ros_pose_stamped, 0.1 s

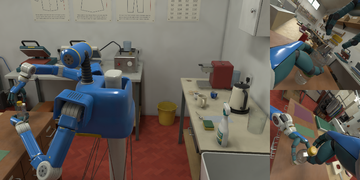R 513 0 217, 0 0 -100, 59 81 0, 46, tips 15 16 124, 21 77 125, 4 78 125. L 516 -2 111, 6 -98 -17, -100 -6 0, 54, tips 16 -12 124, 21 -80 125, 4 -82 125. Base. Camera -349 1307 896, 8 -91 -40, -100 -9 0
right_pose: {position: {x: 0.5133, y: -0.0004, z: 0.2166}, orientation: {x: 0.311, y: 0.950, z: 0.000, w: 0.001}}
right_gripper: {position: 0.0461}
right_thumb: {thumb_x: 0.0152, thumb_y: 0.0163, thumb_z: 0.1242}
right_index: {index_x: 0.0211, index_y: 0.0770, index_z: 0.1253}
right_middle: {middle_x: 0.0042, middle_y: 0.0777, middle_z: 0.1250}
left_pose: {position: {x: 0.5155, y: -0.0018, z: 0.1110}, orientation: {x: 0.557, y: -0.526, z: 0.467, w: 0.441}}
left_gripper: {position: 0.0544}
left_thumb: {thumb_x: 0.0155, thumb_y: -0.0117, thumb_z: 0.1243}
left_index: {index_x: 0.0209, index_y: -0.0802, index_z: 0.1254}
left_middle: {middle_x: 0.0042, middle_y: -0.0820, middle_z: 0.1253}
base: {forward: 0.0000, left: 0.0000, turn_left: 0.000}

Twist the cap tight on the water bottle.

right_pose: {position: {x: 0.5131, y: -0.0002, z: 0.2166}, orientation: {x: 0.311, y: 0.951, z: 0.000, w: 0.001}}
right_gripper: {position: 0.0462}
right_thumb: {thumb_x: 0.0154, thumb_y: 0.0159, thumb_z: 0.1242}
right_index: {index_x: 0.0210, index_y: 0.0772, index_z: 0.1253}
right_middle: {middle_x: 0.0041, middle_y: 0.0779, middle_z: 0.1250}
left_pose: {position: {x: 0.5153, y: -0.0014, z: 0.1109}, orientation: {x: 0.557, y: -0.526, z: 0.467, w: 0.441}}
left_gripper: {position: 0.0398}
left_thumb: {thumb_x: 0.0175, thumb_y: -0.0405, thumb_z: 0.1186}
left_index: {index_x: 0.0203, index_y: -0.0597, index_z: 0.1216}
left_middle: {middle_x: 0.0043, middle_y: -0.0706, middle_z: 0.1234}
